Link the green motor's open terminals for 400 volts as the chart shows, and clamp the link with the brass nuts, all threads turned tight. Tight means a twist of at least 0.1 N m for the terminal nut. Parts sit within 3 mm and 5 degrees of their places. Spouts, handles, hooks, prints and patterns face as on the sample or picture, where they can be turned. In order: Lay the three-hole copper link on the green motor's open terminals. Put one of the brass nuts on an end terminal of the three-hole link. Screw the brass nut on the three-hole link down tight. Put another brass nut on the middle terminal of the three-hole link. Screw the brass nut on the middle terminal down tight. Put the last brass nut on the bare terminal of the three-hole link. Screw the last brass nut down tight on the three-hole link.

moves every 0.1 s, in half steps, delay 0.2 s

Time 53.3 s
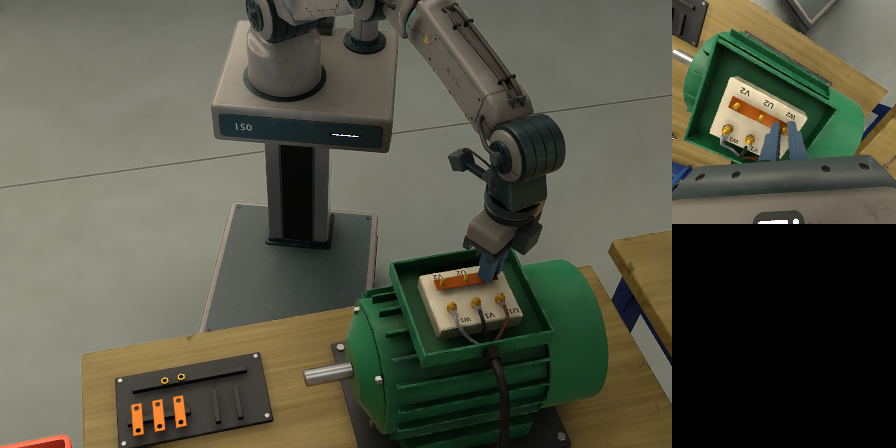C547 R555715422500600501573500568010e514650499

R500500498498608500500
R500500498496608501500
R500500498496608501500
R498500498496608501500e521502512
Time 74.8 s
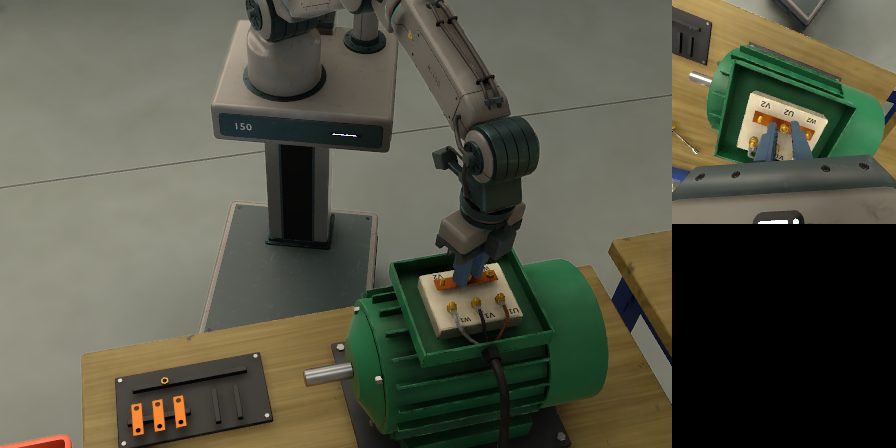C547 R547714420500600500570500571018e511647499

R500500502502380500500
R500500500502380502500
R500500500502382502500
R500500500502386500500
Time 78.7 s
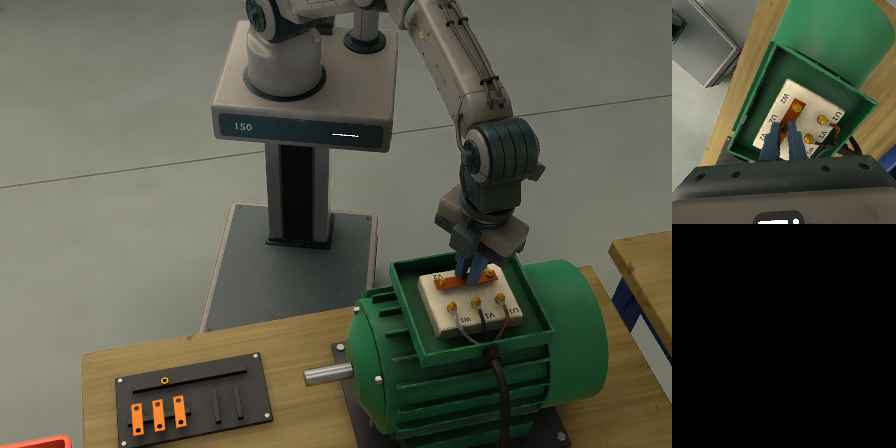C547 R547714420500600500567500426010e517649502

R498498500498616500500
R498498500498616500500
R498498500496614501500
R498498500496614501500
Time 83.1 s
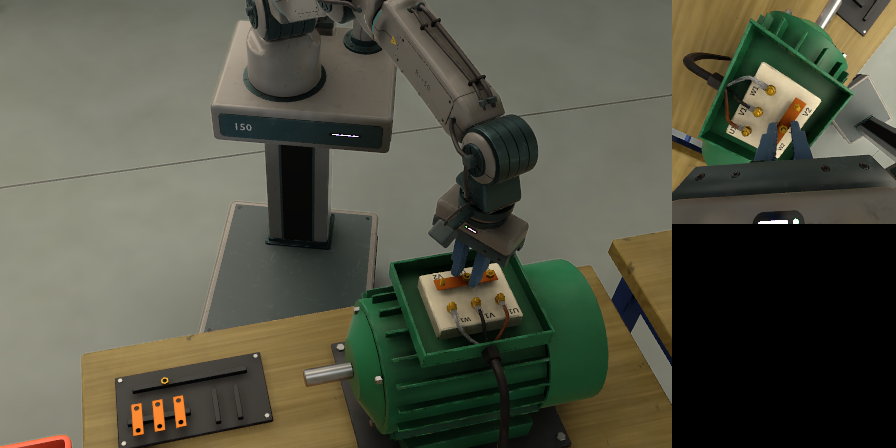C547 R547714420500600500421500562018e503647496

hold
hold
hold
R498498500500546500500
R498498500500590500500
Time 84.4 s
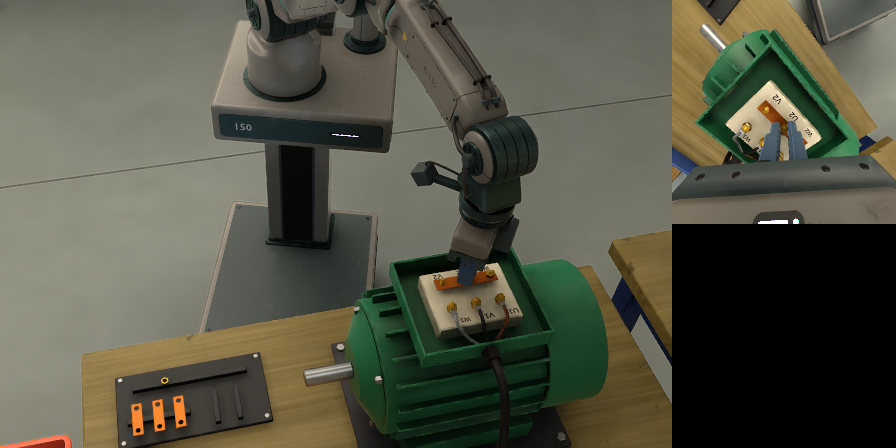C547 R547714420500600500547500588010e509647498

R500498500498616500500
R500498500496616501500
R500498500496614501500
R500498500496614501500e523502512
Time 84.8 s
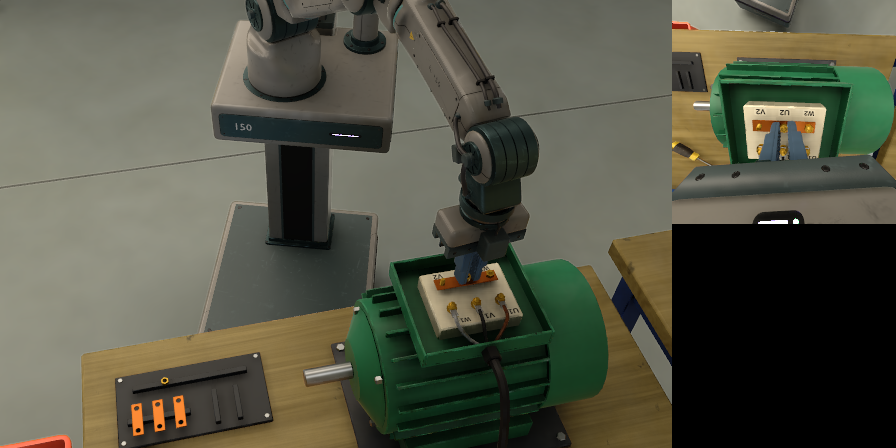C547 R547714420500600501596500527010e512648500

R500498500498614500500
R500498500496614501500
R500498500496614501500
R498498500496614501500
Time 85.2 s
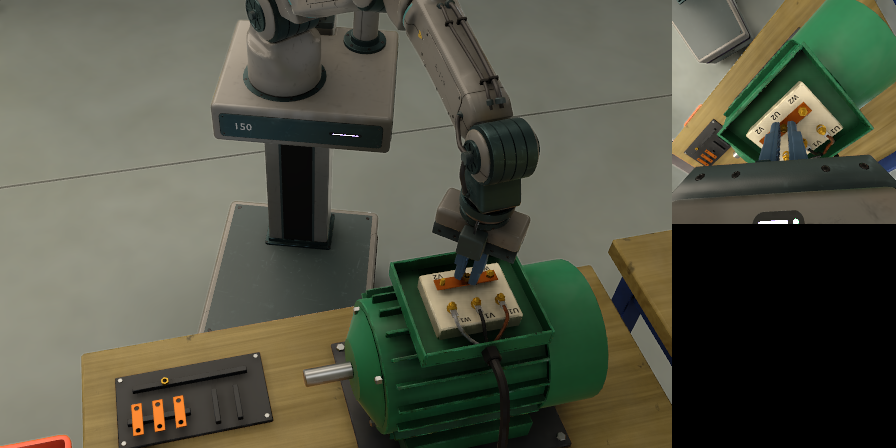C547 R547714420500600501586500449010e516649501

R500498500498614498500
R500498500498614498500
R500498500498614500500
R500498500496614501500
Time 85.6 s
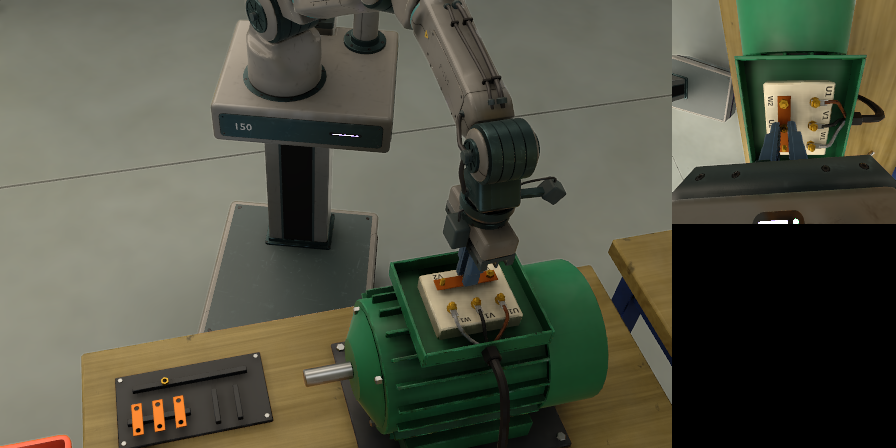C547 R547714420500600500523500403010e519650503

R500498500496614501500
R500498500496614501500e522510510
R500498502498616500500
R500498502496608501500
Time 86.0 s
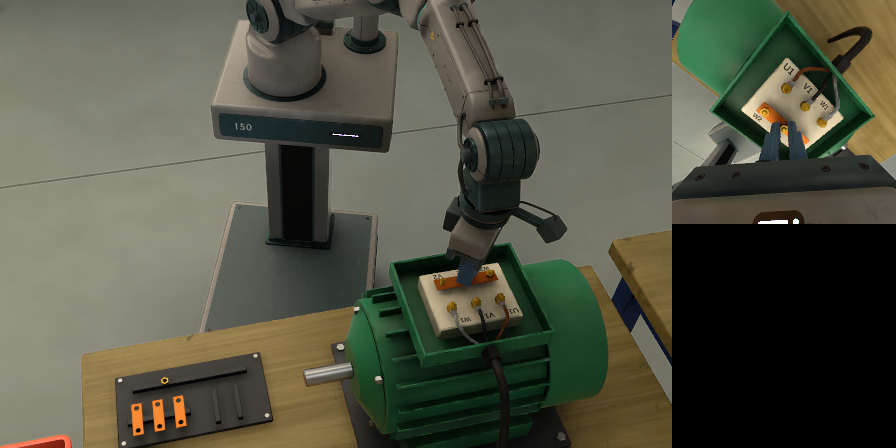C547 R547714420500600500446500416010e522651504

R500498502498570500500
hold
R500498502500504500500
hold
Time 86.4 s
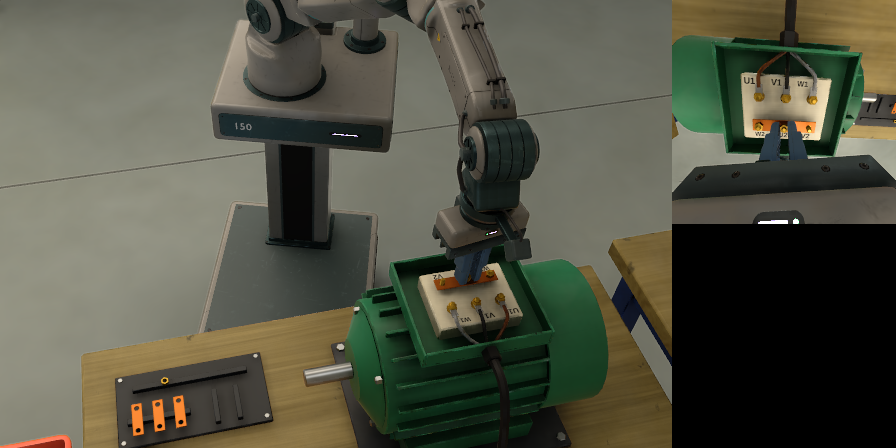C547 R547714420500600500407500462010e526653505

hold
R500498502500498500510
R500498500500488500508
R498498500502452500500
R498500498502412500500
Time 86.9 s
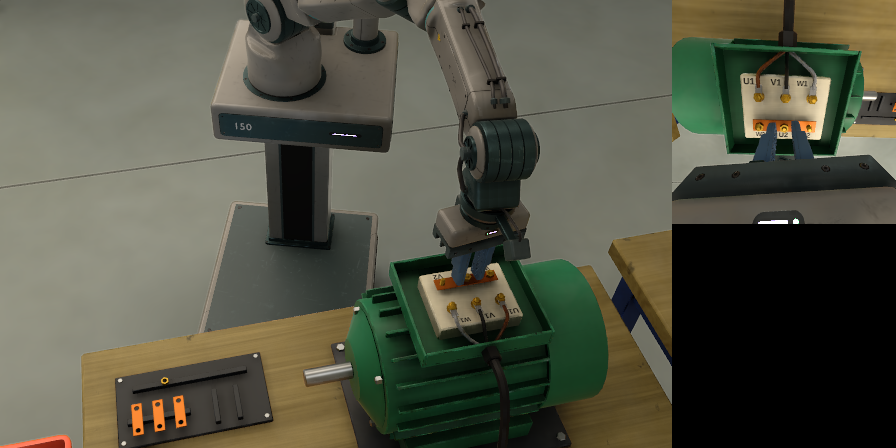C547 R547714420500600500408500462019e526653505

R498500498502390500500
R498500500502384502500
R498502500502382502500
R500502500502380500500
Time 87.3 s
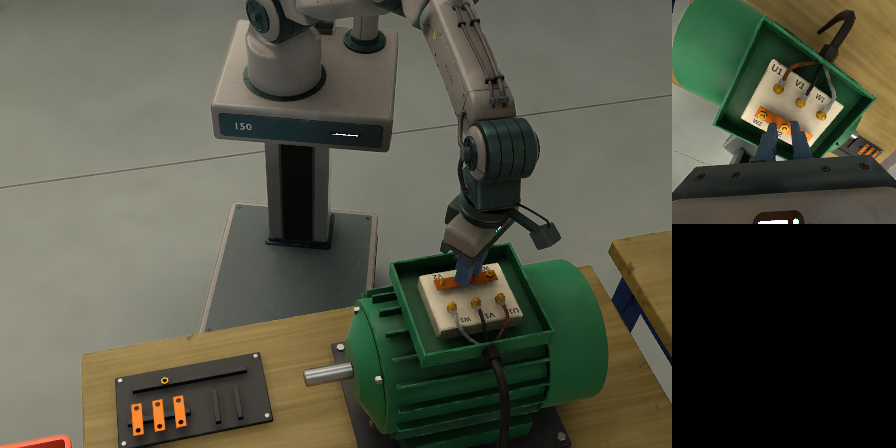C547 R547714420500600500446500416018e523651504

R500500500502380500500e487494497
R498498500502380500500
R500500500504382501500
R498500500504382501500
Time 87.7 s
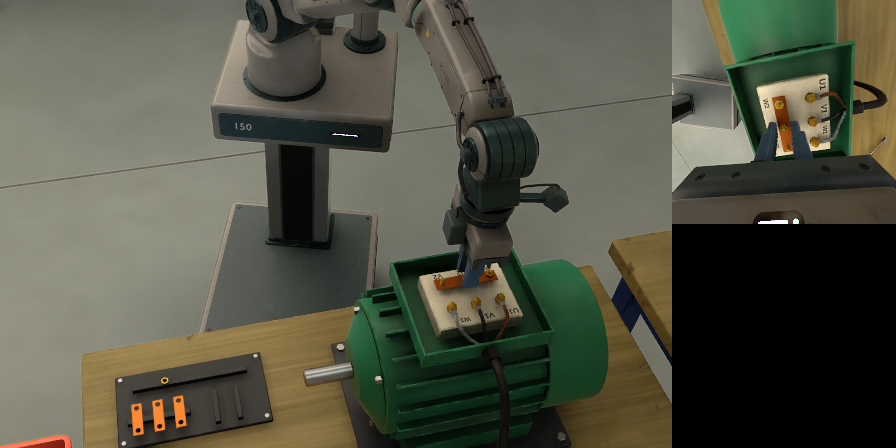C547 R547714420500600499527499404018e520650503

R500500500502382500500
R500500502502380500500
R500498500502380500500
R498500500502382502500
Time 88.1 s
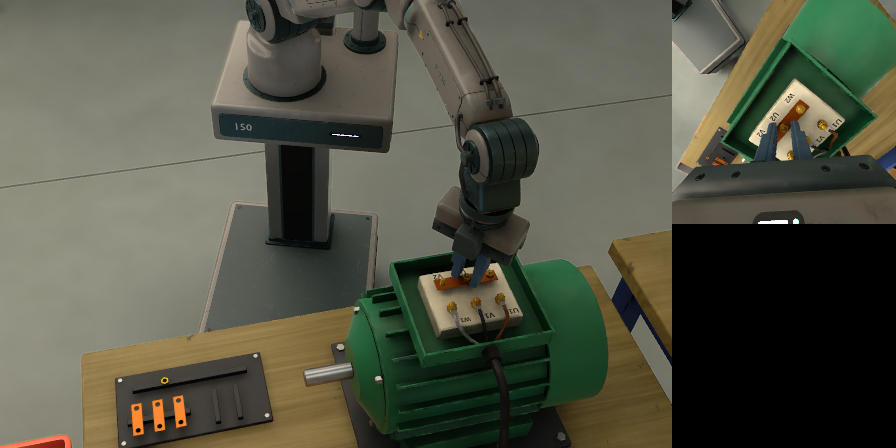C547 R547714420500600500589500455018e516649502

R498500500502382502500
R500500502504380499500
R500500500504380499500
R500500498502382500500
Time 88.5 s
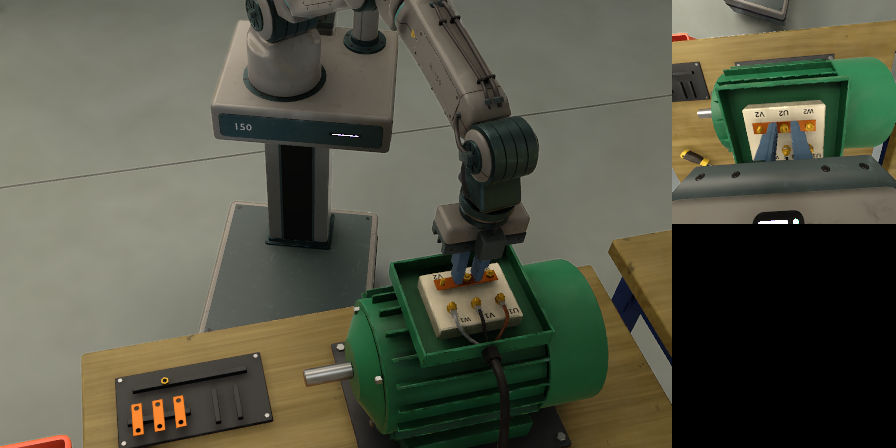C547 R547714420500600500593500536018e513647500

R500498500502382500500
R498498500502382502500
R498500500502380502500e489500496
R500502500502380500500
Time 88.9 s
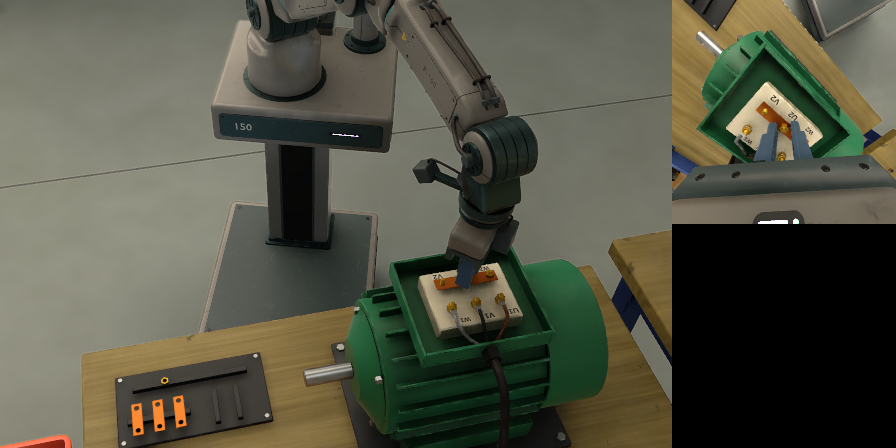C547 R547714420500600500535500594018e508647498

R500500502502382500500
R498500500502386500500
R500498500502404500500
R500500500502430500500
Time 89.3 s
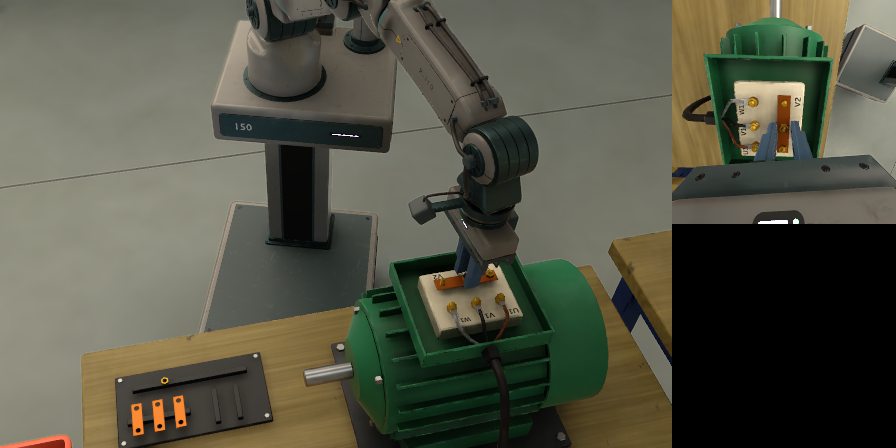C547 R547714420500600500454500589018e505647497

R500500500500462500500
R498500500500486500500
hold
R500500500500500500482
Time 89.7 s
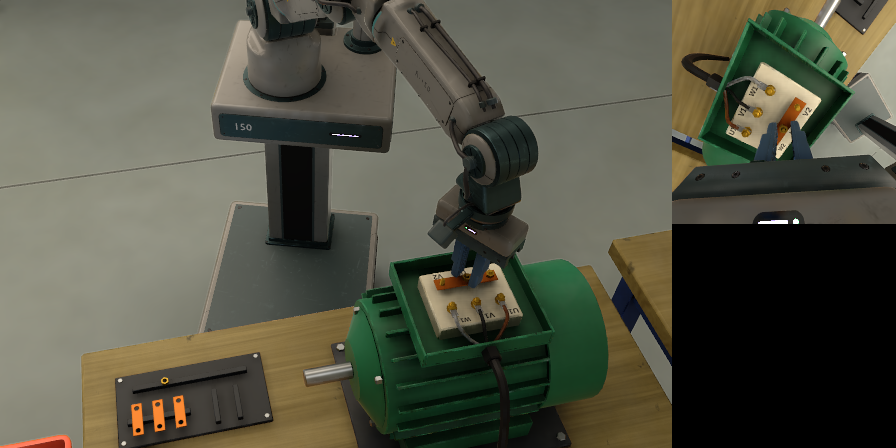C547 R547714420500600500421500562018e503647496

hold
hold
hold
hold
hold
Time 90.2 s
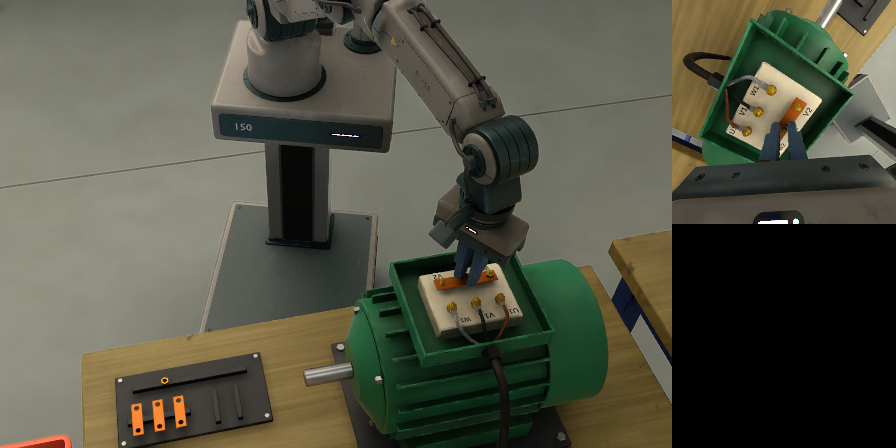C547 R547714420500600500421500562010e503647496

R498500500500544500500
R498498500498590500500
R498498500498614500500
R500498500498614500500
R500498500498614500500
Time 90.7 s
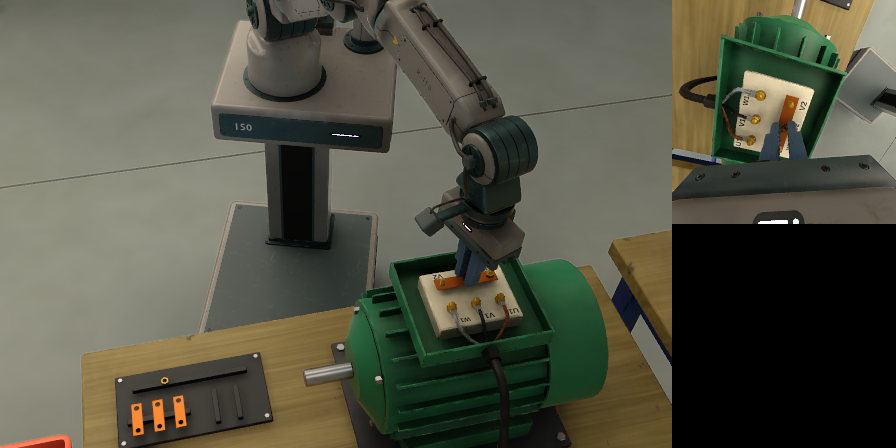C547 R547714420500600500451500587010e504647496

R500498500498614500500
R500498500498614500500
R500498500496614501500
R500498500496614501500
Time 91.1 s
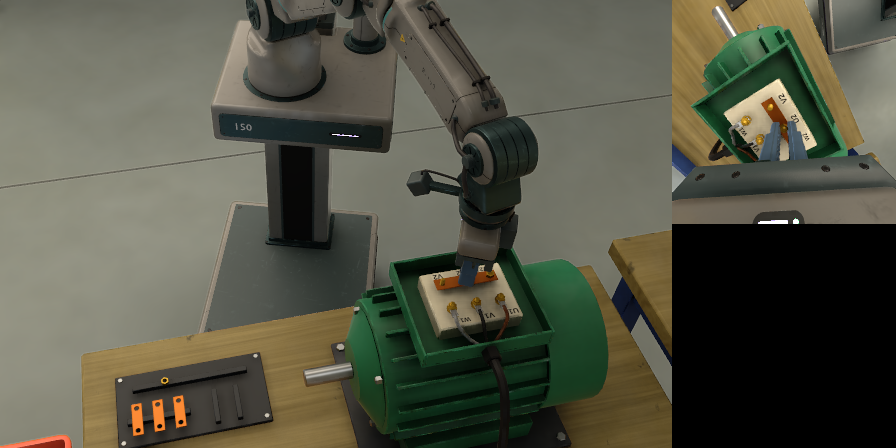C547 R547714420500600500529500596010e507647498

R500498500496614501500
R500498500498614500500e523502512
R500498500498614500500
R498498500496616501500
